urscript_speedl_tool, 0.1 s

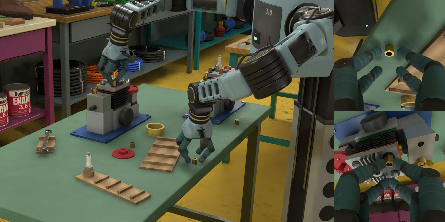R -172 467 1709, -21 96 20, -69 0 -72, 6, tips 18 -11 129, 19 11 130, -19 5 130, -19 -4 129. L 102 626 1455, -5 96 29, -98 0 -17, 23, tips 19 19 131, 19 -19 131, -19 -19 131, -19 19 131. Base. Camera 648, 1 32 95, 100 -3 0

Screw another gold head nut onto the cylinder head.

speedl(in_tool([0.000, 0.000, 0.000, 0.00, 0.00, 0.00]), a=5) # right
rq_move(255) # right
set_thumb([0.000, 0.000, 0.000]) # right
set_index([0.000, 0.000, 0.000]) # right
set_middle([0.000, 0.000, 0.000]) # right
set_ring([0.000, 0.000, 0.000]) # right
speedl(in_tool([0.000, 0.000, 0.000, 0.00, 0.00, 0.00]), a=5) # left
rq_move(203) # left
set_thumb([0.000, 0.000, 0.000]) # left
set_index([0.000, 0.000, 0.000]) # left
set_middle([0.000, 0.000, 0.000]) # left
set_ring([0.000, 0.000, 0.000]) # left
set_base([0.000, 0.000, 0.00])
